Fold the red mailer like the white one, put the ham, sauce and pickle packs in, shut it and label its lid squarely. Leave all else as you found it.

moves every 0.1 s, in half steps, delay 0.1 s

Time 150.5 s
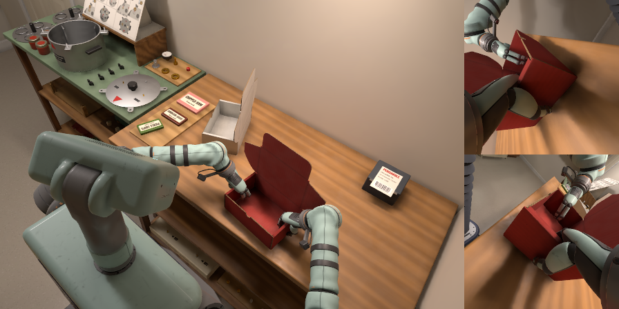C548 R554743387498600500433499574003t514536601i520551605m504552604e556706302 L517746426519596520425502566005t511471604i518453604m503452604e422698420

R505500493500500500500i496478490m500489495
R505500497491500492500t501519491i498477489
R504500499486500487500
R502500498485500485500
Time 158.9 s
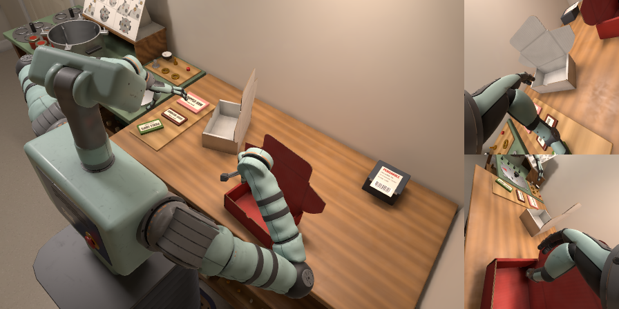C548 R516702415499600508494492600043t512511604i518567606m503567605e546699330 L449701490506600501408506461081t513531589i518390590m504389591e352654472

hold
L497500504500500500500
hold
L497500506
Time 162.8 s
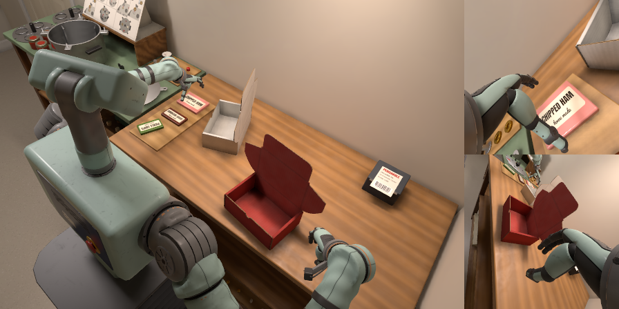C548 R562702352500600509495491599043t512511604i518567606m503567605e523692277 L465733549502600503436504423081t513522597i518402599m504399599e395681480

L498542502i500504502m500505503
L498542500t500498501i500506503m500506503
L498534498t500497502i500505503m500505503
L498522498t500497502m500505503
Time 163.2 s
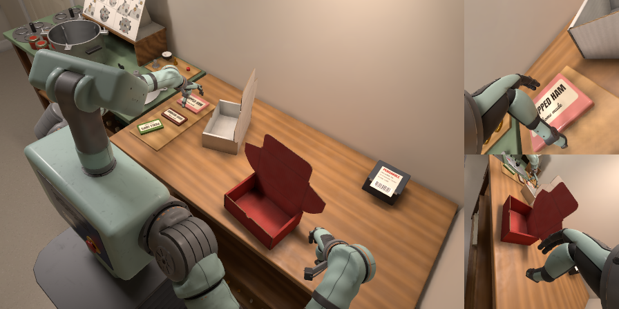C548 R562702352500600509495491599043t512511604i518567606m503567605e523692277 L465743549502600503436504423081t513519599i518407602m504405602e399684478

L498510500t500497502i500504503m500505503
Lt500496502i500505502m500505502
L498498498t500494503i500506502m500505501
Li500499500m500505500
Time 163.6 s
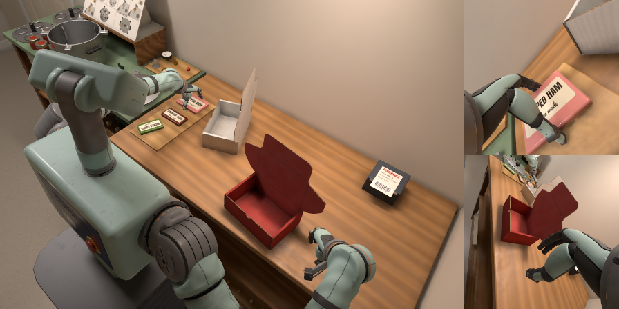C548 R562702352500600509495491599043t512511604i518567606m503567605e523692277 L465744549502600503436504423081t513516601i518411604m504411605e400685478

Lt500498500m500505500
Lm500505500
Lt500493502i500504501m500501500
Lt500490504i500507502m500502500
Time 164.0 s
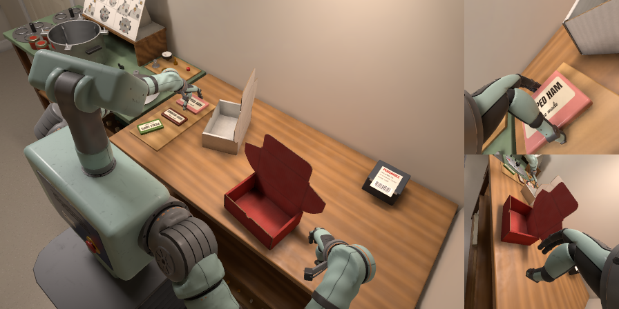C548 R562702352500600509495491599043t512511604i518567606m503567605e523693277 L465744549502600503436504423081t512515601i518411604m504415605e400685478

Lt500485505i500508503m500503501
Lt500484505
hold
Lm500504500
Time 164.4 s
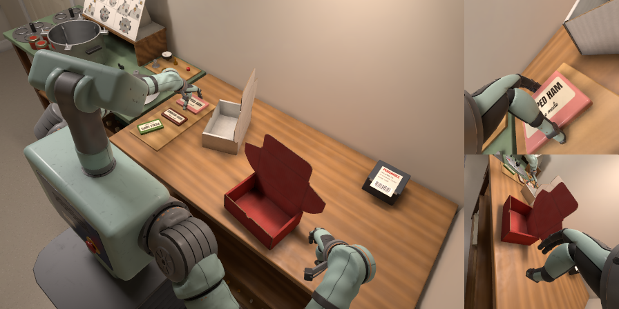C548 R562702352500600509495491599043t512511604i518567606m503567605e523692277 L465744549502600503436504423081t512515602i518412605m504414605e400685478

hold
L500492500
L500476500
L498452500
L496430497
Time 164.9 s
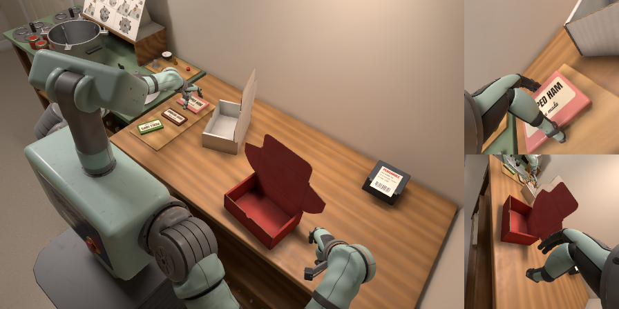C548 R562702352500600509495491599043t512511604i518567606m503567605e523693277 L465742549502600503436503423081t512514602i518412605m504414605e399684478

L491416484
L482408468t501487504m500506501
L480414447
L484430428
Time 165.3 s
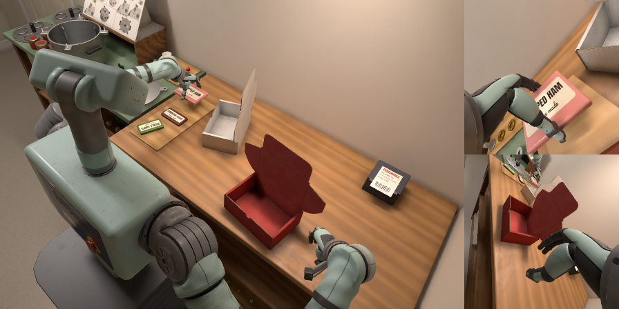C548 R562702352500600509495491599043t512511604i518567606m503567605e523692277 L463723544502600504437504423081t512514602i518412605m504413605e386677481

L491454413498502500500t500487503i500508502m500505500
L499482402t500491502i500506501m500504500
L505498399498502500500t500504499i500497499m500501500e469494494
L504502436t500503498i500498498m500504499
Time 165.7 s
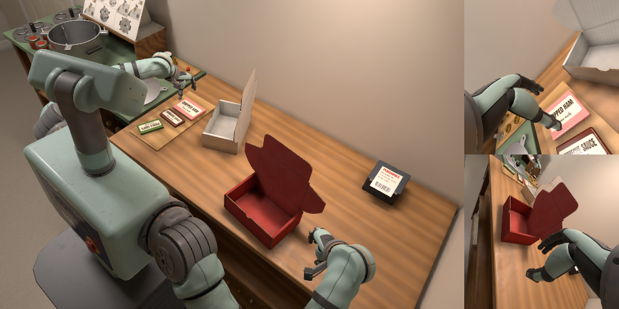C548 R562702352500600509495491599043t512511604i518567606m503567605e523692277 L462715524503600504436505423064t513498606i518422607m504421606e375674479

L500500478i500498498m500504499
Li500502499m500505500
Lt499498499i500504499m500505500
L498496500500500500500t500495500i500505500m500505500
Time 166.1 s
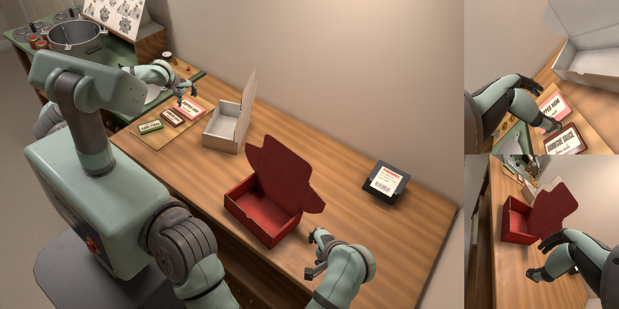C548 R562702352500600509495491599043t512511604i518567606m503567605e523692277 L463716519503600503436504424065t513501605i518421605m504425605e375674479

Lt500495500i500506500m500505500
Lt500494500i500507500m500505500
Lt500495500i500506500m500505500
Lt500495500i500506500m500505500
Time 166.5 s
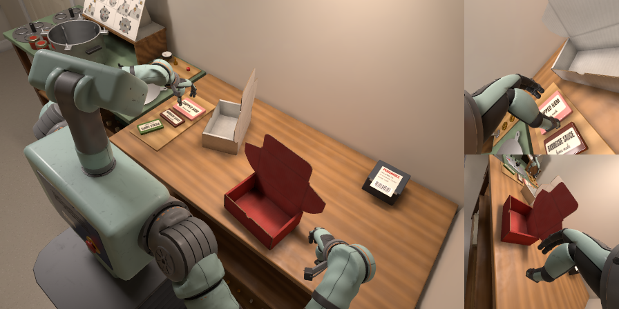C548 R562702352500600509495491599043t512511604i518567606m503567605e523692277 L462715519503600504436504424052t513495604i518429605m504431605e375674479

Lt500495500i500506500m500505500
Lt500495500i500505500m500505500
Lt500495500i500505500m500505500
Lt500495500i500505500m500505500
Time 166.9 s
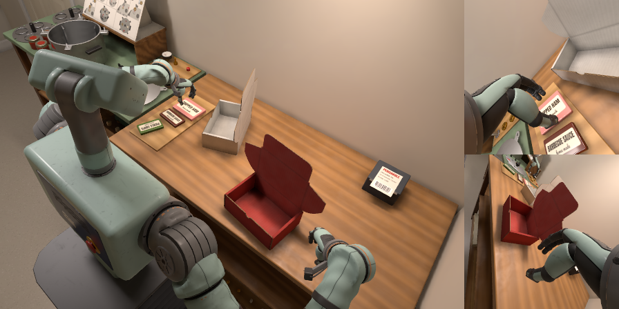C548 R562702352500600509495491599043t512511604i518567606m503567605e523692277 L463716519503600503436504424042t513490604i518435605m504437605e375674479

Lt500495500i500504500m500505500
Lt500496500i500504500m499505500
Lt500496500i500504500m499505500
Lt500496500i500504500m500505500
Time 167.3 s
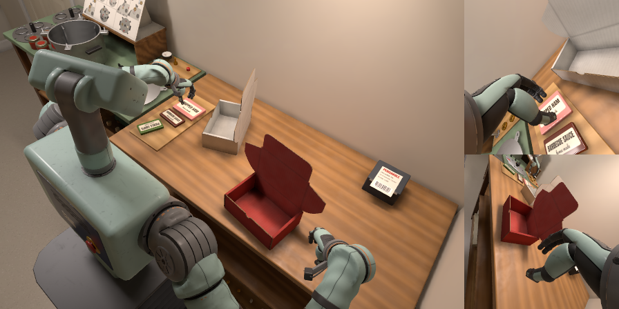C548 R562702352500600509495491599043t512511604i518567606m503567605e523692277 L463716519503600503436504424029t513484604i518441605m503444605e375674479

Lt500495500i500504500m500505500
Lt500495500i500504500m500505500
Lt500495500i500504500m500505500
Lt500495500i500504500m500505500
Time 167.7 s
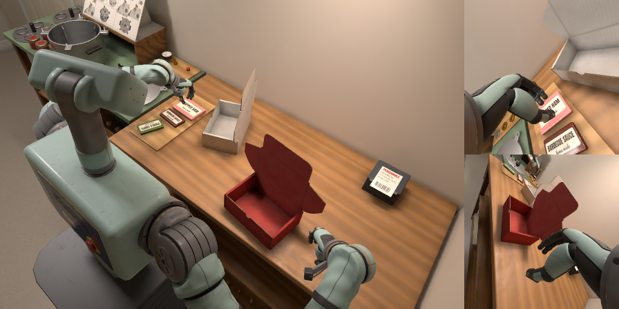C548 R562702352500600509495491599043t512511604i518567606m503567605e523692277 L463716519503600503436504424019t513479605i518445605m503450605e375674479

Lt500495500i500504500m500505500
Lt500495500i500504500m500505500
Lt499495500i500505500m500505500
Lt499495500i500505500
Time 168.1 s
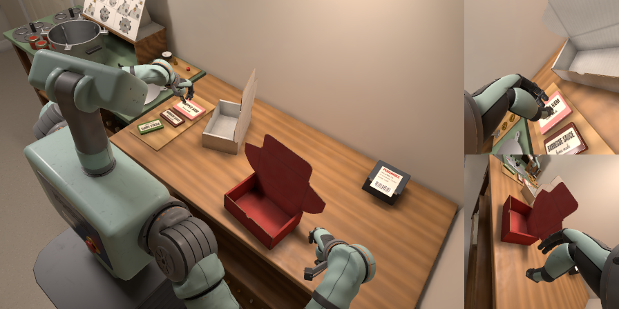C548 R562702352500600509495491599043t512511604i518567606m503567605e523692277 L463716519503600503436504424008t513473605i518450605m503456606e375674479

Lt500495500i500505500
Li500504500m500499500
Lt500505500i500493500m500490500
Lt500512500i500489500m500485501
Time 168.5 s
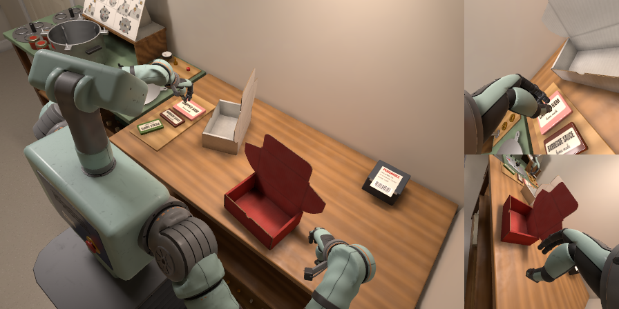C548 R562702352500600509495491599043t512511604i518567606m503567605e523692277 L463716519503600503436504424000t513468605i518455605m503457605e375674479

Lt500514500i500482500m500478501
Lt500518500i500482500m500480500
Lt500519500i500480500m500481499
Lt500520500i500481500m500486500
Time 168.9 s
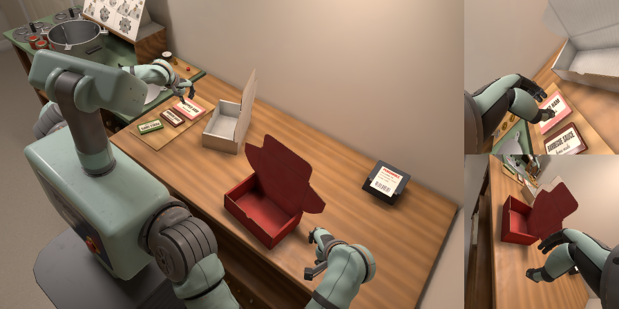C548 R562702352500600509495491599043t512511604i518567606m503567605e523692277 L463716519503600503436504424038t513486605i518436606m503434606e375674479

Lt500519499i500481499m500483499
Lt500515498i500485498m500482498
Lt500518494i500486495m500483496
Lt502517492i500483491m500482492
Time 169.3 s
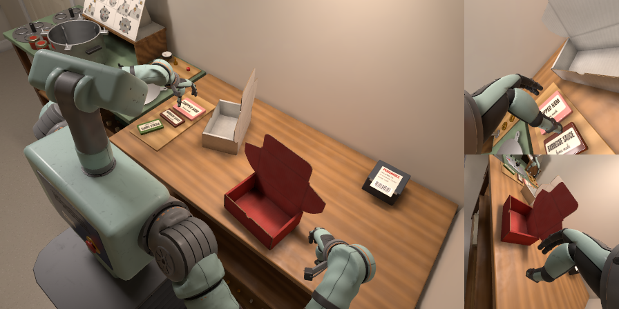C548 R562702352500600509495491599043t512511604i518567606m503567605e523692277 L463716519503600503436504424081t513507604i518413604m503413605e375674479

Lt500513493i500483490m500485491
Lt489494501
Lt495493503
Lt498494503
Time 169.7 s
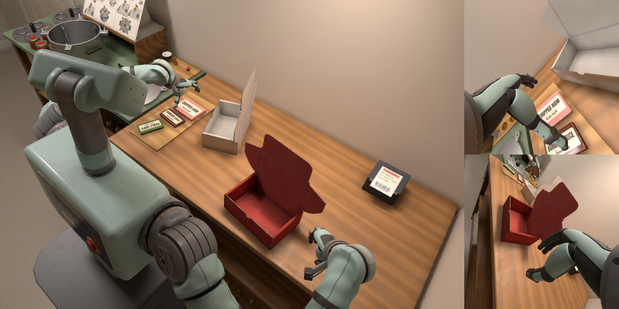C548 R562702352500600509495491599043t512511604i518567606m503567605e523692277 L463716519503600503436504424081t508517599i518395594m503396596e375674479

Lt498496501
Lt496497501
Lt497498501
Lt498499500
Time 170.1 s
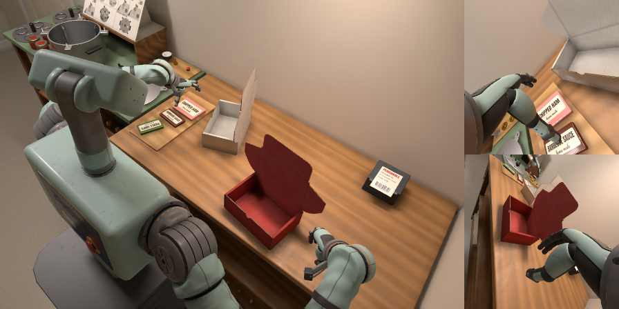C548 R562702352500600509495491599043t512511604i518567606m503567605e523692277 L463716519503600503436504424081t505512601i518394594m503395595e375674479

Lt497498500
Lt497497500
Lt498498500
hold
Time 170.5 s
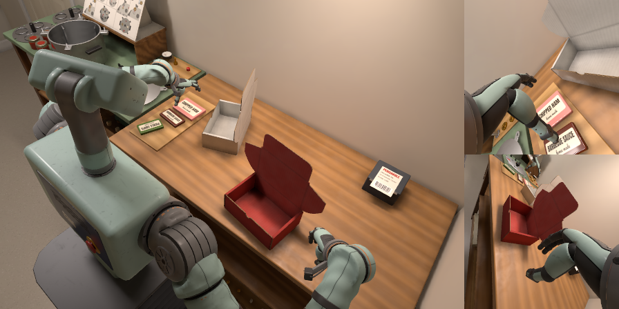C548 R562702352500600509495491599043t512511604i518567606m503567605e523692277 L463716519503600503436504424081t502509602i518394594m503395595e375674479

Lt500501500
Lt500507498i502502502m501502502
Lt501501500
Lt503498501m500502502
Lt505497502i500502502m500502502
Lt503499501i500502502m500502502
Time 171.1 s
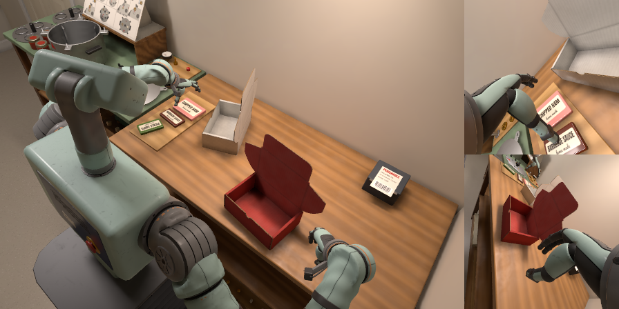C548 R562702352500600509495491599043t512511604i518567606m503567605e523692277 L463716519503600503436504424081t503511602i520396596m504397597e375674479

Lt502500500m500502502
Lt504500500m500502502
Li500499500m500502502
Lt502501500m500502502
Lt502502500i500498499
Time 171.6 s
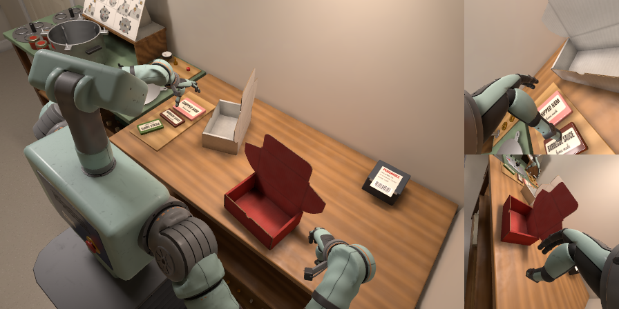C548 R562702352500600509495491599043t512511604i518567606m503567605e523692277 L463716519503600503436504424081t509510602i520397597m504400600e375674479

Lt502502500i500498499m500500501
Lt502500500i500498498m500499500
Lm500498500
Lt501498501i500501500m500502502
Lt499497501i499505503m500505502
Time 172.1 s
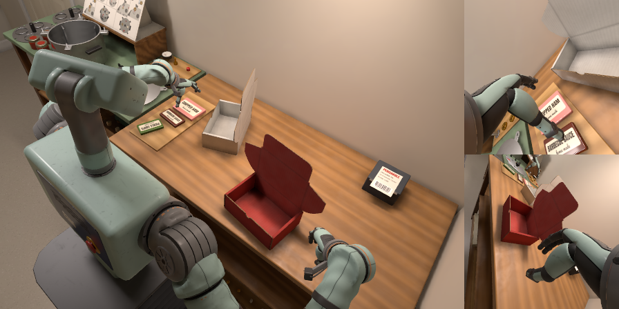C548 R562702352500600509495491599043t512511604i518567606m503567605e523692277 L463716519503600503436504424081t511511602i520396597m504400601e375674479

Li499505503m500506502
Li499505503m500506502
Li499505502m500505501
Li499504502m500505502
